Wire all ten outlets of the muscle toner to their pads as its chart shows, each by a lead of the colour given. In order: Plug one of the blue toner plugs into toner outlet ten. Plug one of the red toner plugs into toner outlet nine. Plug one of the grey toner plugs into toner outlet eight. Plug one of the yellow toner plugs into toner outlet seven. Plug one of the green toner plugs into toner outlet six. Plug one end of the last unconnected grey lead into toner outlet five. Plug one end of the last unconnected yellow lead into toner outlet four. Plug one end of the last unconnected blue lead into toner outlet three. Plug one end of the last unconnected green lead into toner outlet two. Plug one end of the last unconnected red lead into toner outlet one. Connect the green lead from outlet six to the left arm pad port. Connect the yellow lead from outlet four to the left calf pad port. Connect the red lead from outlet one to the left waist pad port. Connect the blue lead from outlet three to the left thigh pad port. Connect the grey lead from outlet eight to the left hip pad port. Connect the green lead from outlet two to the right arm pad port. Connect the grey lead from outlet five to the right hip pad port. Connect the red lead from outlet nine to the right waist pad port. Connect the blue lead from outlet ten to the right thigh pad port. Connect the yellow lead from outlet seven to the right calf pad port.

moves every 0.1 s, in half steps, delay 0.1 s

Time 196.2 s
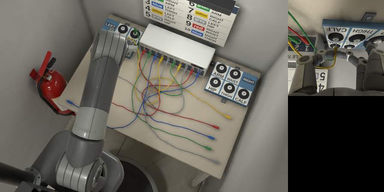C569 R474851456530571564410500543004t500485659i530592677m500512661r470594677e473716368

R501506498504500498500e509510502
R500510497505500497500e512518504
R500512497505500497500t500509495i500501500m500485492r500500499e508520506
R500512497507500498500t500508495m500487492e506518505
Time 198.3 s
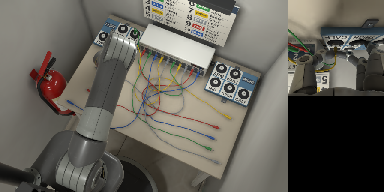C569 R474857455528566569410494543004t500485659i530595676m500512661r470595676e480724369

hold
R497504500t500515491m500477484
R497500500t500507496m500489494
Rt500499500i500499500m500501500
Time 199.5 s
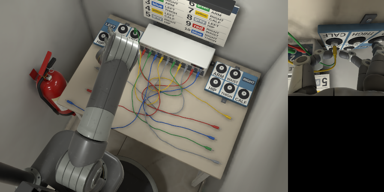C569 R474856457523569569410488542016t500479658i530615665m500519661r470614665e482722368

Rt500505500
Rt500499500m500499499
R499502502t500505497i500498502m500489494r500497502
Rt500512493i500493506m500480488r500493506
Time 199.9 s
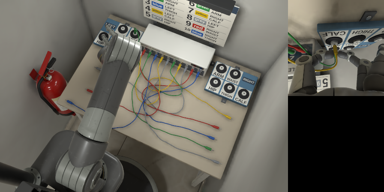C569 R475856458522570568411486543007t500483658i530624657m500514660r470624657e483722367

R500502500t500516490m500474483r500492506
Rt500517490i500492506r500492506
R498504499i500492506r500492506
R497510497i500492506m500476484r500492505
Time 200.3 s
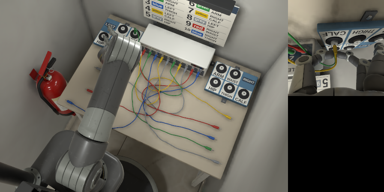C569 R475856458522570568411486543005t500483658i530616664m500511659r470615664e483722367

R498516496i500492505r500492505
R498522496499500502500i500492505m500475484r500492505
R497526497i500492505r500492504
R495528496i500492505r500492504e510524503
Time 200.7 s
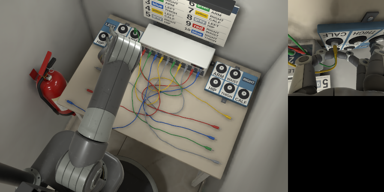C569 R475857458522569569411486543005t500484658i530606671m500512659r470605670e484723368

R497522495r500493504e509518502
R497524495e506516502
Ri500499500r500496503e502516504
hold
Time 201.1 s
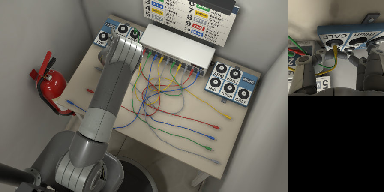C569 R475858458522569569410486542005t500484657i530599675m500512658r470598675e485725368

hold
R495514496t500516491m500476485r500499500
R495504496t500510494i500508495m500485491r500509495
R497504497t500501498i500516490m500499498r500517491
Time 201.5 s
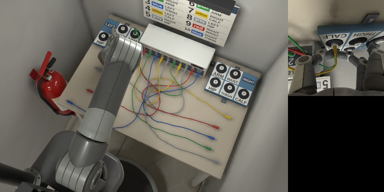C569 R475858458522569569411486543005t500484657i530599674m500511659r470595676e484724368

R497504497t500496500i500520486m500507501r500522487
Rt500495501i500516489m500508502r500516489
Rt500495501i500511492m500507502r500509493
Ri500506495m500503501r500507493
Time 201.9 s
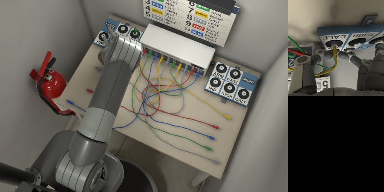C569 R474858458521570568411486543015t500480658i530621660m500518660r470618663e484724368

Ri500502498r500506495
Rt500501500m500499500
Rt500501500i500503497
hold
R503500500
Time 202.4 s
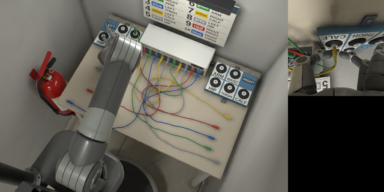C569 R474858458522570568411486543017t500478658i530622659m500519660r470625657e484724368

hold
hold
hold
R500498497t500501499i500502498m500498499r500499501
R498492493t500503499i500499500m500495498r500497503
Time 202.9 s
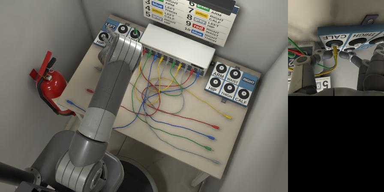C569 R475858457522570568411486543017t500479658i530622659m500519660r470625657e484724368

R495484483t500501500i500502498m500498500r500499500
R492474475i500505496m500501501r500500499
R486462463500502503500i500505496r500502498e508460481
R484454453499504507500i500504496
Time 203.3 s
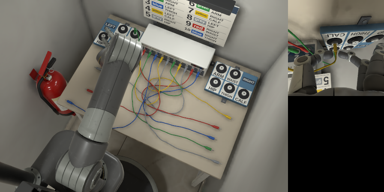C569 R473852452521570568411485543014t500480658i530623658m500517660r470624657e485718365

R481450448499506517500
R476448444497510526500i500502498
R473450447497516536500i500503497e537448448
R471456450496520543500e548458444
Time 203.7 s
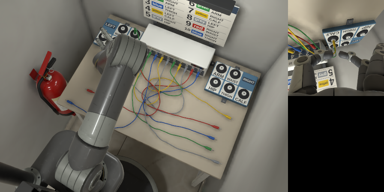C569 R468842441515573566417473549015t500480658i530621660m500518660r470625657e488708358

R472464452495520547500i500504496e551468444
R471472450492520548500e554478446
R469482449489522548500e557494449
R470494452489522548500e562510453
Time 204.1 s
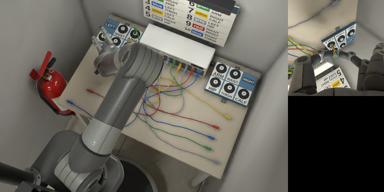C569 R461835430499579562440450562015t500480658i530621660m500518660r470625657e499700346

R470506452489522548500
R470514452488522547500
R471520450485522547500
R469524449483522546500
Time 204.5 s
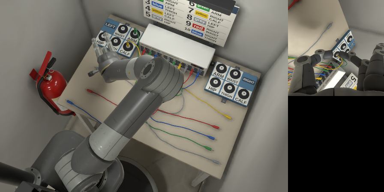C569 R454836419481581556472441575015t500480658i530621660m500518660r470625657e512705337

R469526449482522544500
R469526449480522546500
R471526450479522545500e557568459
R472528449477522543500
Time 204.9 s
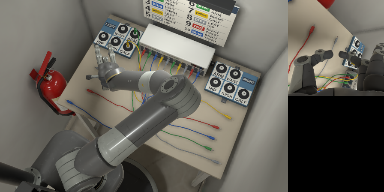C569 R446843406461578549510451587015t500480658i530621660m500518660r470625657e529721327

R471532450476522542500
R472538452476520539500
R476542457478516534500
R481540464482514529500
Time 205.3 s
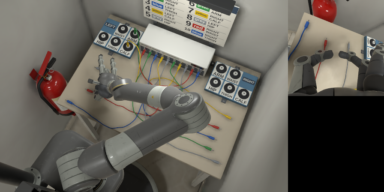C569 R441849397447573543533471590015t500480658i530621660m500518660r470625657e535732322

R487534474486510520500
R491524485491504511500
R495514493
hold
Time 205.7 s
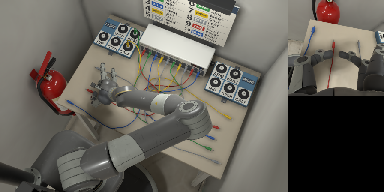C569 R438856392441570540542484590015t500480658i530621660m500518660r470625657e538742319

R501500498500500500500
hold
R499502502
R489510507
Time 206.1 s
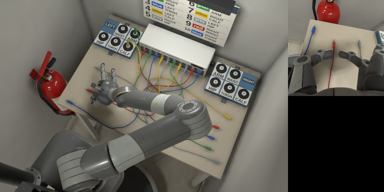C569 R438856392441570540542484590015t500480658i530621660m500518660r470625657e538743319

R478520511
R468532517
R461540522
R470538517
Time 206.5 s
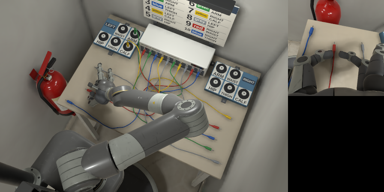C569 R432862395440570540541484590015t500480658i530621660m500518660r470625657e537749323

R485530509
R496520502
R498512499t500504500i500504497m500496500
R500508500t500505500m500495500
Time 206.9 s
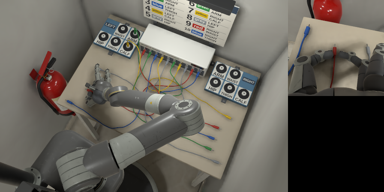C569 R429868396440570540542484590013t500481658i530622660m500517660r470625657e535759326

Rm500495500
Rt500504501m500495500
Rm500495500
Rt500500499m500497498
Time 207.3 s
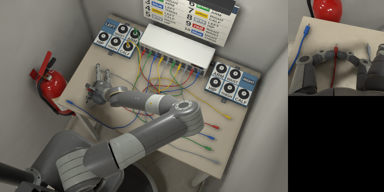C569 R429868396441570540542484590005t500485658i530625657m500513661r470625657e535759326

Rt500506496i500495504m500489493r500494505
Rt500510494i500493506m500482489r500493506
R500502500t500512493i500493506m500480487r500493506
Ri500492506r500492506
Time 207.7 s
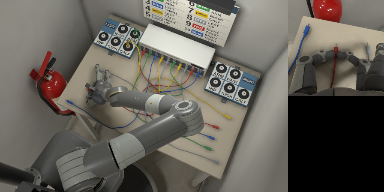C569 R429868397441570540542484589004t500485658i530620661m500512661r470621660e535759326

Ri500492506r500492506
Ri500492506r500492506
Ri500492505r500492506
Ri500492505
